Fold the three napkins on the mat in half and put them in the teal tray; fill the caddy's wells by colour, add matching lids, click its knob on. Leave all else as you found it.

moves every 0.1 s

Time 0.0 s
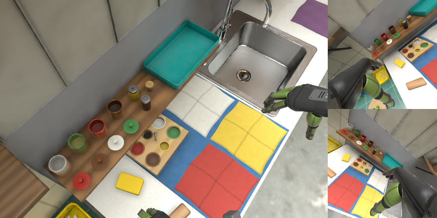C561 R578641319500600500423500564096t515488623i521606624m504606625r487607622l472604602e647647296 L502667261501600500577500436096t515512623i521394624m504394625r487393622l472396602e514657178

R501499498 L501499499
B500496500
B501487501
B502474503
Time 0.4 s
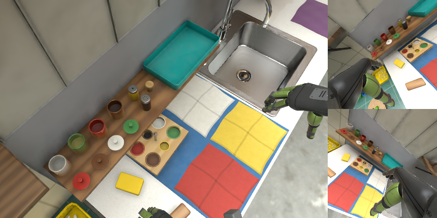C561 R578640320501600501423500564096t515488623i521606624m504606625r487607622l472604602e649648298 L504668262501600501577500436096t515512623i521394624m504394625r487393622l472396602e516657180

B503462505
R506501507 B503453505
B504448505
L501499499 B504447505
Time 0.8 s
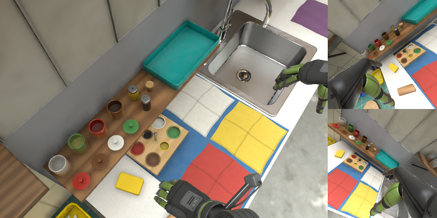C561 R589641337500600500422500563096t515488623i521606624m504606625r487607622l472604602e659648315 L515667277501600500578499437096t515512623i521394624m504394625r487393622l472396602e528657195

B504450505
B503457505
B502466504
B501477503
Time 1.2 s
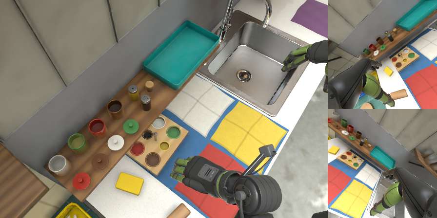C561 R599641353500600500421500562096t515488623i521606624m504606625r487607622l472604602e668647331 L525668292501600500579499438096t515512623i521394624m504394625r487393622l472396602e539657208

hold
hold
hold
hold
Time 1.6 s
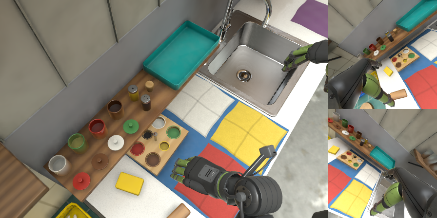C561 R598640352500600500421500561096t515488623i521606624m504606625r487607622l472604602e669647332 L525668291501600500579500438096t515512623i521394624m504394625r487393622l472396602e540657210

hold
hold
hold
hold
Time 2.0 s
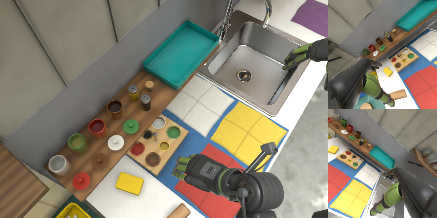C561 R599641354500600500421500562096t515488623i521606624m504606625r487607622l472604602e669648333 L526668293501600500579499438096t515512623i521394624m504394625r487393622l472396602e540657211

hold
hold
R500495498e500497500 L500496498e500497500
R501489499e500490500 L501489499e500490501
